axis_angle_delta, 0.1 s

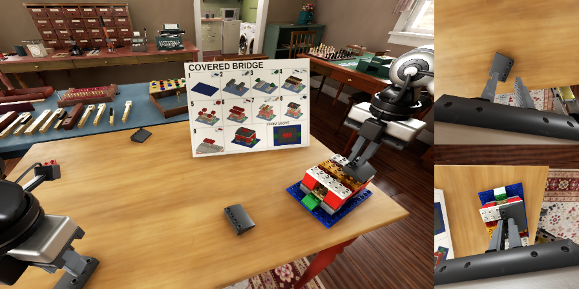R 334 -437 116, 0 0 -100, -97 -25 0, 9. L 297 185 71, 1 0 -100, -36 -93 0, 33. Base. Camera 123 -24 406, 76 -22 -62, -28 -96 0

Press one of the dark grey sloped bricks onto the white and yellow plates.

right position: -0.1 0.0 -0.4; rotation: 0.04 0.02 -1.00 0.5; gripper: 0.0
left position: 0.0 0.0 0.0
base: 0.0 0.0 0.0
